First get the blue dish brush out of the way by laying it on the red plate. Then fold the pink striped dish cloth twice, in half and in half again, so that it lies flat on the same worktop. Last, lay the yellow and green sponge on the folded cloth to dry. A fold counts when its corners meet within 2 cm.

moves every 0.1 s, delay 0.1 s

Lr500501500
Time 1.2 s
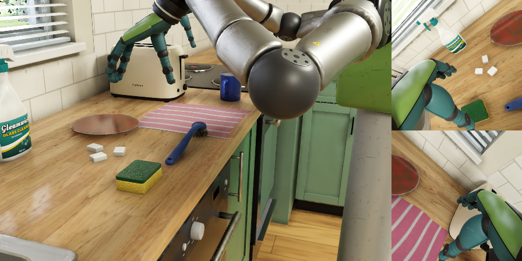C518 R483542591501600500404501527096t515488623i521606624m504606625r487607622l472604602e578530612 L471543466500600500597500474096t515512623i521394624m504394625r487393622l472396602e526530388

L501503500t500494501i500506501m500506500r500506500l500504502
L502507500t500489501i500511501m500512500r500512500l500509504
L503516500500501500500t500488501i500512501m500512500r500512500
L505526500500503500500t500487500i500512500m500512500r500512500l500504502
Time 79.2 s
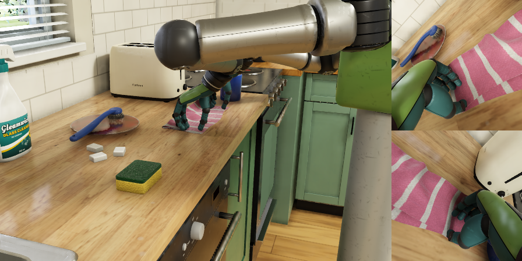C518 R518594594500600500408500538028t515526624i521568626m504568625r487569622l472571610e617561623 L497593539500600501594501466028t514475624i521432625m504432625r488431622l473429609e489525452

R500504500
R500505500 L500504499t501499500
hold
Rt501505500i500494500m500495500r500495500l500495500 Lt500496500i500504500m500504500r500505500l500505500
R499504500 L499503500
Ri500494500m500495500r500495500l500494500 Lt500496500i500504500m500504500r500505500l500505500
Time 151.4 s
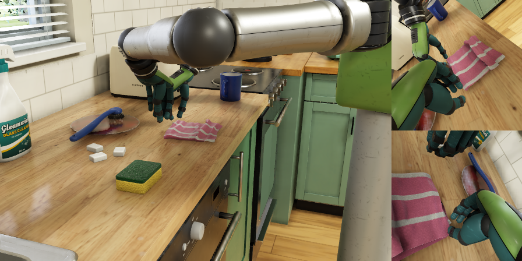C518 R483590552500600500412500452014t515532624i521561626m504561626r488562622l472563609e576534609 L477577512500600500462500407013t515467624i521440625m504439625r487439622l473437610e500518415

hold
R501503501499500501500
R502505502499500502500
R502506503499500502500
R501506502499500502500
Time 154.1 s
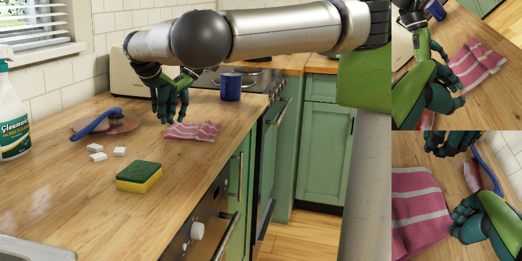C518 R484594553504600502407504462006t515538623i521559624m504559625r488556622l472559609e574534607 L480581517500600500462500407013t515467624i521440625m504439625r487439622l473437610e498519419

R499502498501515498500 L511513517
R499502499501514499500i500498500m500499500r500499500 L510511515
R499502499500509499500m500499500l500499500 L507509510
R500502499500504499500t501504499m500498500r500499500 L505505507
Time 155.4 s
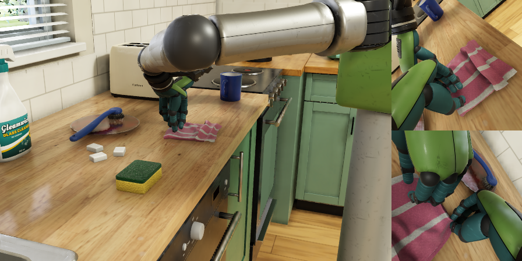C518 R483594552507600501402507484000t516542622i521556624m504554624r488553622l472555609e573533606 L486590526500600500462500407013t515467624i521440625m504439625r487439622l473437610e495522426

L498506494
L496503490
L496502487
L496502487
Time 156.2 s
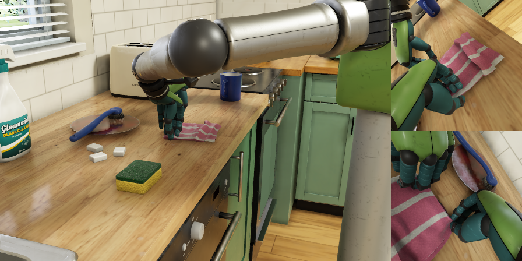C518 R483594552507600501402507484000t516542622i521556624m504554624r488553622l472555609e573533606 L483592517500600500462500407013t515467624i521439625m504438626r487439622l473437610e498523419

L498504493
L499505496m500502499
Li500500501
hold
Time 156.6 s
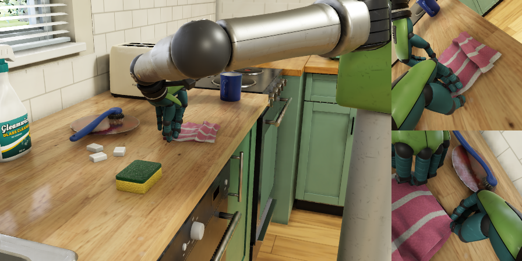C518 R483594552507600501402507484000t516542622i521557625m504554624r488553622l472555609e573533606 L483592515500600501462501407014t515467624i521438626m504438625r487439622l473437610e499523418

Li500501500
Lm500503499
hold
Lm500504499
hold
Lm500504500
Li500502500
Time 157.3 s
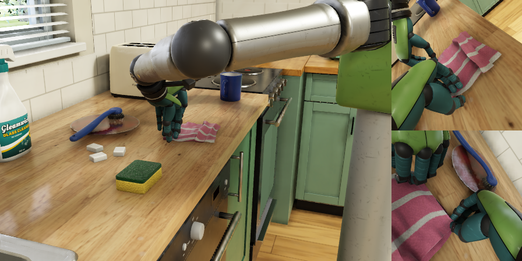C518 R483594552507600501402507484000t516542622i521557625m504554624r488553622l472555609e573533606 L483592515500600501462501407012t515467624i521438626m504441625r487439622l473437610e499523418

hold
R500501500 Lm500500501
R500499500 Lm500499500
R500498500t500505499 L500504499
Rt500500501i500498499m500502500r500503500l500503500 Li501502499m500498500
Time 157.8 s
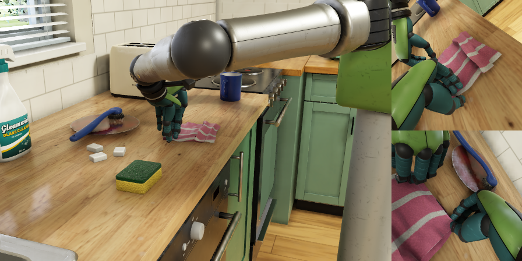C518 R483594552507600501402507484000t516543622i521557625m504554624r488553622l472555609e573533606 L483592515500600501462501407012t515467624i521439626m504441625r487439622l473437610e499523418

R500497501t500494502i500500501m500504501r500505500l500505500
R500492501t499492502i500501501m500504501r500506500l500506500 Lm500498501
R500486502500499500500e501490504 Li500502499m500497501
R501483503499498501500e503488507
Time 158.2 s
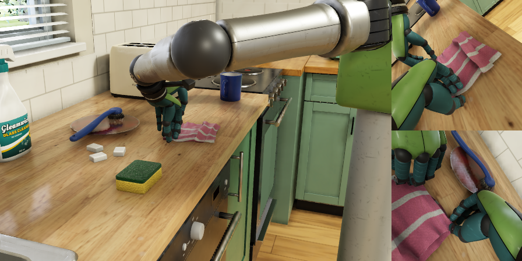C518 R484590552507600501402507483006t515536624i521558626m504558625r488558622l472560609e573531606 L483592515500600501462501407011t515467624i522440625m504441624r487439622l473437610e499523418

R504485507498494502500t500499500 Li499501500m499497502
R507491510496489504500 Lm499497502
R509495513494486506500
R509497514493484506500 Lm500496502
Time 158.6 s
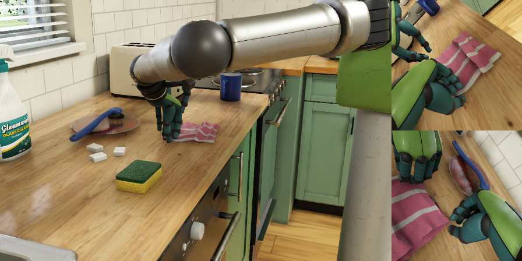C518 R487585557500600495406498466008t515535625i521558626m504558625r488559622l472561609e579531613 L483592515500600500462501407012t515467624i521440625m504441625r487439622l473437610e499523418

R510498514493484506500 Li499500500
R510498514493484506500 Li500499500
R510499515494484506500 Lm500495502
R509499515494484506500
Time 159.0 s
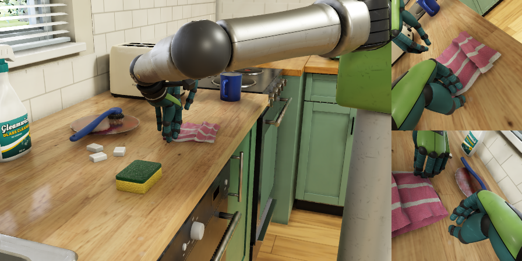C518 R490584562494599486416487448008t515535625i521558626m504558625r488559622l472561609e588536620 L483592515500600500462501407012t515467624i521440625m504440625r487439622l473437610e499523418

R511501514494484506500
R512502515494485507500 Lm500495502
R513503515494485508500
R514505516494485508500
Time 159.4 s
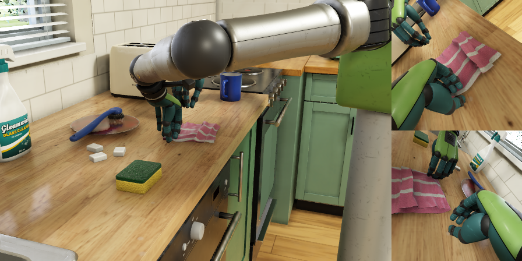C518 R496585568488596475432474432008t515535625i521558626m504558625r488559622l472561609e596544622 L482592515500600500462501407012t515467624i521439625m504440625r487439622l473437610e499523418

R514505515494484508500
R513505516494485507500
R512505514494486507500e506511498 Lm500495502
R510504511495488506500
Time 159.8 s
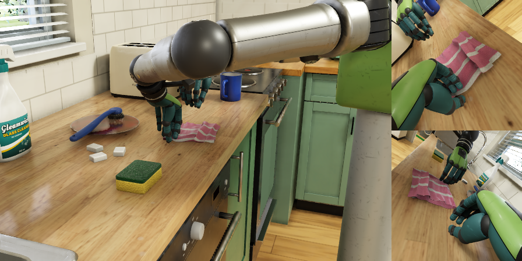C518 R501587574484592463452460422008t515535625i521558626m504558625r488559622l472561609e601551621 L482592515500600500462500407012t515467624i521439625m504440625r487439622l473437610e499523418

R507503507497492504500 Li500500501
R503502503499496502500 Lm500494503
hold
hold
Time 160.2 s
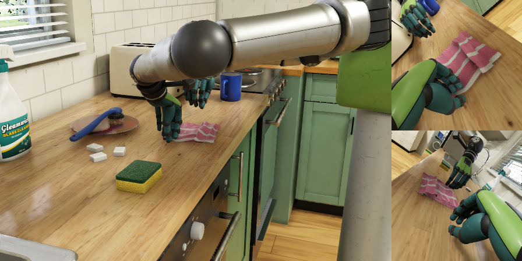C518 R503587575483590459460456420008t515535625i521558626m504558625r488559622l472561609e601553621 L482592515500600500462501407013t515467624i521440626m504439625r487439622l473437610e499523418

R499498495501505497500 Li500499500m499495502
R498497490503510495500
R498496486504513494500
R498495485505514493500 Li500499500
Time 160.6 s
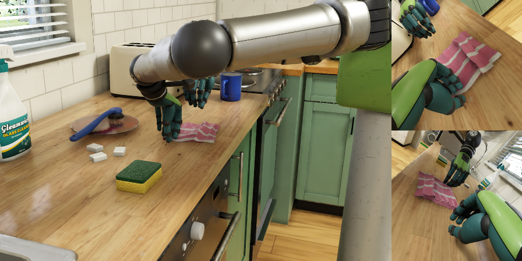C518 R503586572484592465447462424008t515535625i521558626m504558625r488559622l472561609e602551623 L482592515500600500462501407013t515467624i521439626m504439625r487439622l473437610e499523418

R498495484505516492500
R498495483505516492500
R498496483505516492500e493475506 Lm500495502
R497496483504516493500e489474504
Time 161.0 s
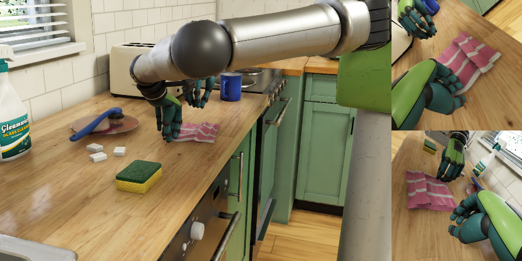C518 R502584565489596476427475436008t515535625i521558626m504558625r488559622l472561609e601542626 L482592515500600500462500407013t515467624i521439625m504439625r487439622l473437610e499523418

R497497484504515493500
R498498485504515493500
R498499486504516493500
R497500486504517494500
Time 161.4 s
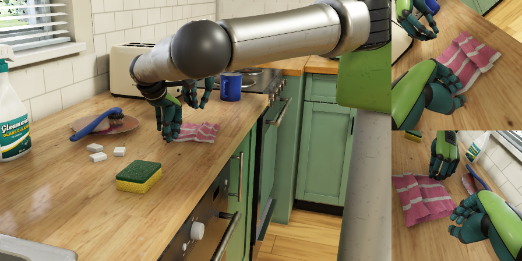C518 R501584559494598484412487454008t515535625i521558626m504558625r488559622l472561609e595534625 L482592515500600500462500407013t515467624i521439625m504439625r487439622l473437610e499523418

R497500487505517494500 Li500499500
R497501487505517494500
R496501487505517494500
R496502487505517494500
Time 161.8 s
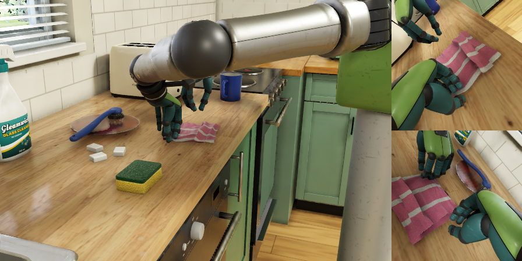C518 R500584553499600492403497477008t515535625i521558626m504558625r488559622l472561609e587532620 L482592515500600500462500407013t515467624i521439625m504439625r487439622l473437610e499523418

R496502488504517495500e479495483
R496502488504517495500
R497503489505516495500
R497505490504513495500
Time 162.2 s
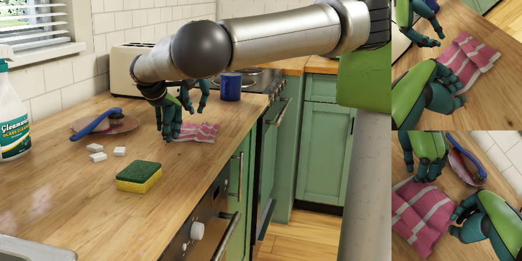C518 R498585548506600498400506502008t515535625i521558626m504558625r488559622l472561609e578530613 L482592515500600500462500407013t515467624i521439625m504439625r487439622l473437610e499523418

R498507494502508497500
R499509497
R500507500
hold
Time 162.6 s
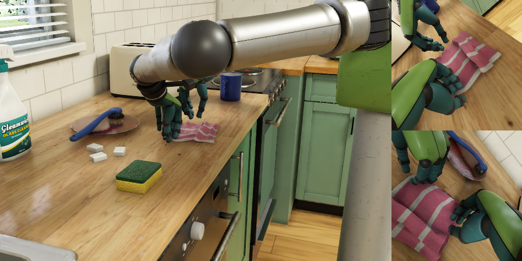C518 R498588547508600499401508509008t515535625i521558626m504558625r488559622l472561609e576532609 L482592515500600500462500407013t515467624i521439625m504439625r487439622l473437610e499523418

Li501500500
Li500500501
hold
R500503500
R499506501 Li500500499
R499509501
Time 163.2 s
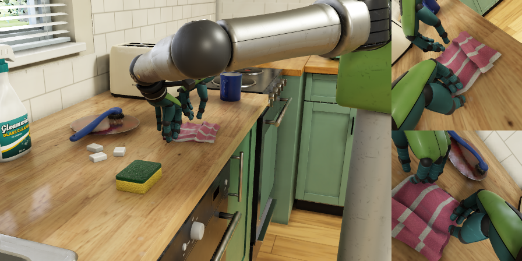C518 R498589547508600499401508509008t515535625i521558626m504558625r488559622l472561609e576532609 L482592515500600500462501407013t515467624i521440626m504439625r487439622l473437610e499523418

R499509501
R499509500 Li500499500
R499507500t500498500i500502500m500503500r500502500l500502500
R500504500500500501500i500503500
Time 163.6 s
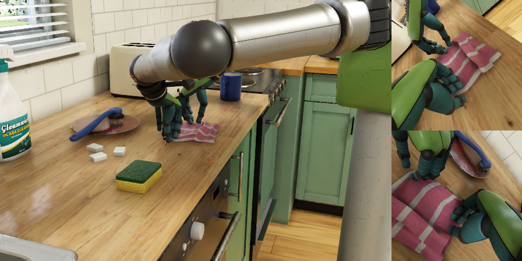C518 R498592547508600499401508509008t515535625i521558626m504558625r488559622l472561609e576534609 L482592515500600500462500407013t515467624i521439625m504439625r487439622l473437610e499523418

R502502500500500502500
R503501500500500502500t500496500i500506500m500503500r500503500l500503500
R503501500501500502500t500497500i500505500m500502500r500502500l500502500 Li500500501
R503501500t500494500i500508500m500505500r500505500l500505500
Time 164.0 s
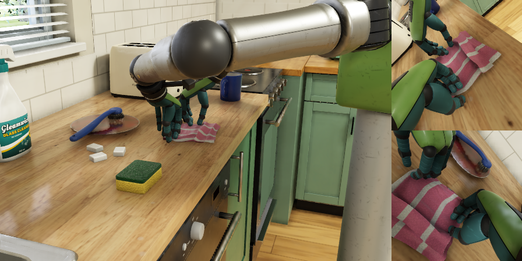C518 R498593547505600499401506509014t515532624i521561625m504562625r488562622l472564609e577535610 L482592515500600500462500407013t515467624i521439625m504439625r487439622l473437610e499523418

R503501501500500501500t500498500i500506500m500502500r500502500l500502500
R503501500t500493500i500509500m500505500r500505500l500505500
R503501500t500496500i500506500m500503500r500503500l500503500
R503501500t501492500i500509500m500506500r500506500l500506500
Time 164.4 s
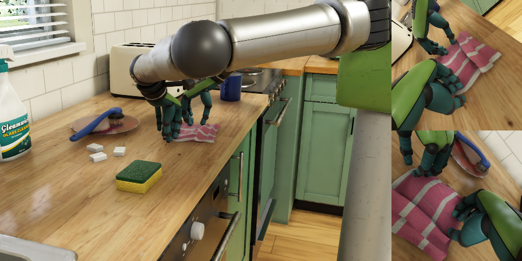C518 R500593547504600499400504509025t515527624i521568625m504566625r488567622l472569610e578535611 L482592515500600500462500407013t515467624i521440626m504439625r487439622l473437610e499523418

R503500500500500501500m500503500r500503500l500503500
R503500500t500490500i499509501m500505500r500505500l500505500
R502501500
R502501500t500492499i500506500m500505500r500505500l500505500e500497501
